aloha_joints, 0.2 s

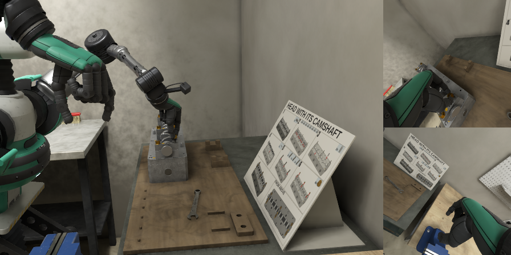R joints 112 87 -47 120 -81 107 -147, 348 -347 1215, 0 0 -100, 100 1 0, 30, tips 15 16 125, 15 78 126, 6 44 74, -10 40 66, -22 39 59. L joints 141 30 -124 109 92 -97 131, 491 177 1026, 2 5 -100, -41 -91 -6, 1, tips 15 -35 125, 16 -58 125, 7 -45 63, -10 -42 56, -22 -41 51. Torso joints 221. Base. Camera 492 -945 1341, 5 97 -26, 100 -6 -5
[2.466, 0.524, -2.172, 1.901, 1.598, -1.702, 2.286, 0.01, 0.015, -0.035, 0.125, 0.016, -0.058, 0.125, 0.007, -0.045, 0.063, -0.010, -0.042, 0.056, -0.022, -0.041, 0.051, 1.947, 1.527, -0.819, 2.102, -1.413, 1.863, -2.558, 0.32, 0.015, 0.016, 0.125, 0.015, 0.078, 0.126, 0.006, 0.044, 0.074, -0.010, 0.040, 0.066, -0.022, 0.039, 0.059, 0.221, 0.000, 0.000, 0.000]

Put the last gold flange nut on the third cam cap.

[2.460, 0.526, -2.172, 1.900, 1.602, -1.703, 2.294, 0.00, 0.016, -0.049, 0.120, 0.018, -0.045, 0.121, 0.007, -0.045, 0.063, -0.011, -0.043, 0.056, -0.021, -0.041, 0.052, 1.948, 1.526, -0.819, 2.102, -1.413, 1.863, -2.558, 0.32, 0.015, 0.016, 0.125, 0.015, 0.078, 0.126, 0.006, 0.044, 0.074, -0.010, 0.040, 0.066, -0.021, 0.039, 0.060, 0.221, 0.000, 0.000, 0.000]
